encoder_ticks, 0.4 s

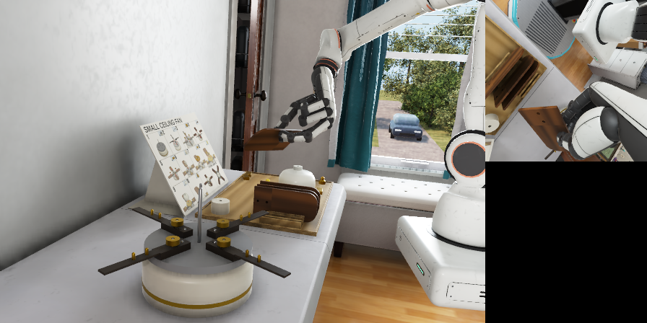R joints 45 -2 116 7 99 107, 479 -163 261, 80 28 -53, -59 57 -58, 1, tips 21 54 175, 33 74 178, 8 78 176, -14 60 79, -31 59 72. Torso joints 417. Base. Camera 479 927 432, 9 -97 -23, -99 -10 5
2562,2025,3367,2128,3180,3271,1,21,54,175,33,74,178,8,78,176,-14,60,79,-31,59,72,417,0,0,2048

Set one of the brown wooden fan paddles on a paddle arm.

2516,2091,3238,1974,3263,2918,0,23,68,171,31,65,174,8,73,174,-15,60,80,-30,59,73,417,0,0,2048
